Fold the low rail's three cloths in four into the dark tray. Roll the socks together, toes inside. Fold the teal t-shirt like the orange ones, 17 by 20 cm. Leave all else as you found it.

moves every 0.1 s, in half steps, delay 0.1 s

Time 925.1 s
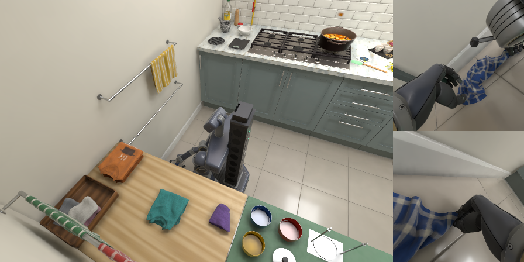C549 R424973555499600500480499598000t515539625i521552626m503550626r487550622l472552610e493875531 L412936491489599508580513441030t515475624i521431625m504431625r487430622l472428609e508887441

Rt502521492i498485495m501495497
Rt503530486i498480492m501492496
R504502501t504531486m501492496
Ri499481492
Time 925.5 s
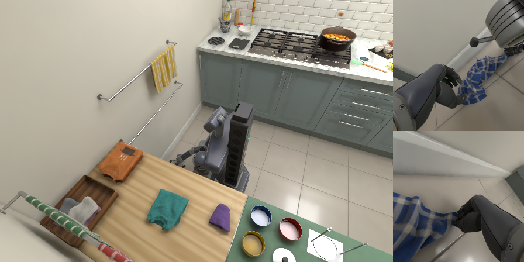C549 R423973555499600500480500598000t515540625i520551626m504549625r487547622l472550610e492875531 L412936491489599508580513441030t515475624i521431625m504431625r487430622l472428609e508887441

hold
hold
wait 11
R502494500
R504488499
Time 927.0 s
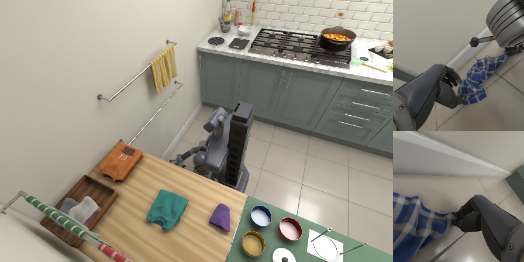C549 R424973555500600500480500598000t515540625i521551626m504549625r487547622l472549609e493875531 L412936491489599508580513441030t515475624i521431625m504431625r487430622l472428609e508887441

R504484499
R502484500
R502484500
R504482501
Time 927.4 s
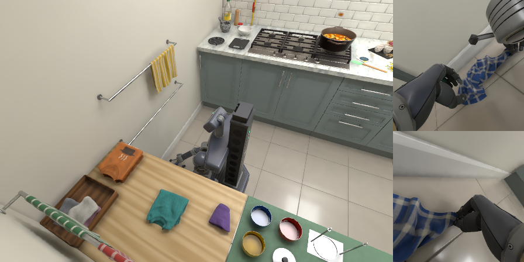C549 R424970555500600500480500598000t515540625i521551626m504549625r487547622l472549609e497878529 L412936491489599508580513441030t515475624i521431625m504431625r487430622l472428609e508887441

R502482500
R502484500
R502478499500494500500
R505474495502488500500
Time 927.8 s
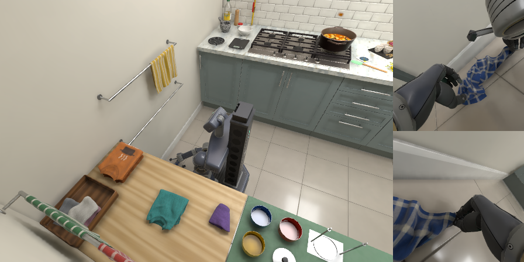C549 R425966555500600500479500598000t515540625i521551626m504549625r487547622l472549609e501880528 L412936491489599508580513441030t515475624i521431625m504431625r487430622l472428609e508887441

R505472495506486501500
R505472497506486501500
R505472497504486501500
R505472495504488501500
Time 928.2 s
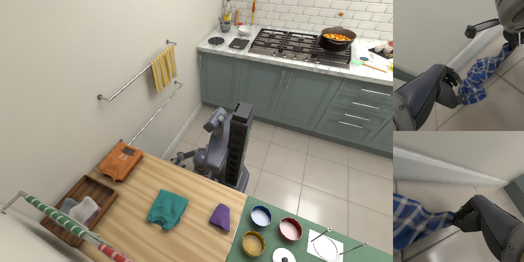C549 R426960554499600503469496595000t515540625i521551626m504549625r487547622l472549609e509884528 L412936491489599508580513441030t515475624i521431625m504431625r487430622l472428609e508887441

R505470495504488501500
R505472497504488501500
R502484499502492500500
hold
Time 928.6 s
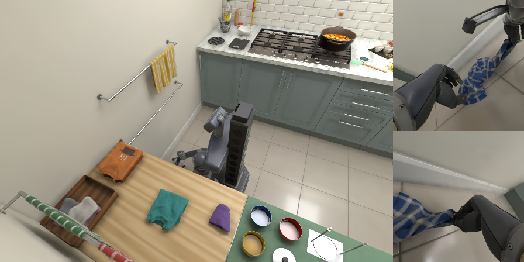C549 R427954554498600506460494592000t515540625i521550626m504549625r487547622l472549609e515886528 L412936491489599508580513441030t515475624i521431625m504431625r487430622l472428609e508887441

hold
hold
R501476494503496503500 L503494497
R501452488507492506500 L506488493501502502500
R502446486507490506500 L508486494503502505500
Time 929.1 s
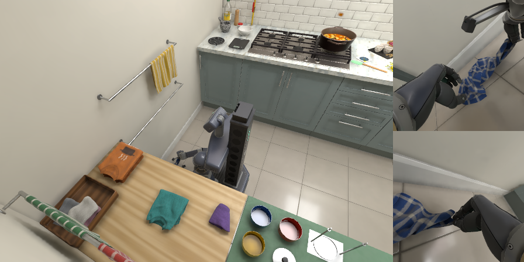C549 R427952553497600507459493591000t515540625i521550626m504549625r487547622l472549609e517886529 L412936491489599508580513441030t515475624i521431625m504431625r487430622l472428609e509887441

R502448486507490504500 L508488494503502503500
R501446488507490504500 L508488494501502502500
R502446486507488504500 L508488494501502502500
R502448486507490504500 L508488494503502503500
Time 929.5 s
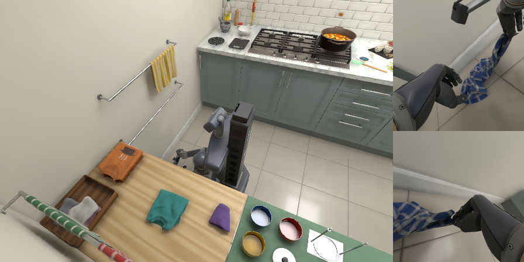C549 R427940550492599512452486587000t515540625i521550626m504549625r487547622l472549609e522888530 L414933489487599510578516440030t515475624i521431625m504431625r487430622l472428609e512886440

R501448488507490504500 L508488494503502503500
R499446487507490504500m500492496 L506488491501502504500
R501446488507490504500 L506488491501502504500
R502446486507490506500 L508488494501502502500
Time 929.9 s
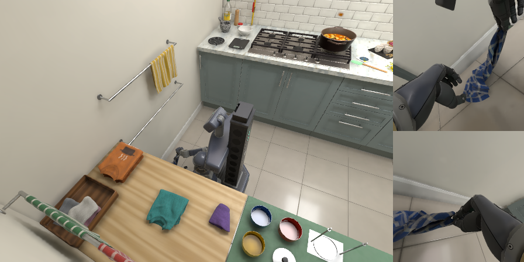C549 R427928547488598517446480582000t514540625i521550626m504549625r487547622l472549609e525888531 L415930488485598512577520439030t515475624i521431625m504431625r487430622l472428609e515885440

R502446486507490506500m502493496 L508488494501502502500
R502446486507490504500t505530486 L508488494503502503500
R501448488507490504500 L508488494503504503500
R501448488507490506500 L506488493
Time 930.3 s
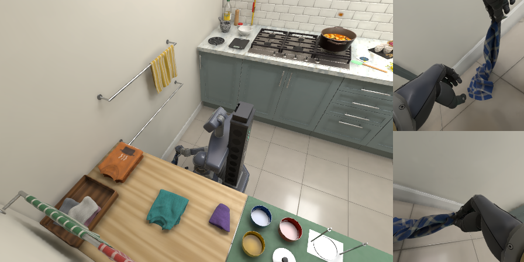C549 R427916545483596521441473576000t514541625i521550626m504548625r487547622l472549609e527889532 L417928487483597514576522438030t515475624i521431625m504431625r487430622l472428609e518884440

R503446488505490505500 L506488493501502502500
R506446491505492503500i497482492 L508488494503502503500
R508446494505494505500 L507490496503502503500
R509446496505494505500m501492496 L507490496
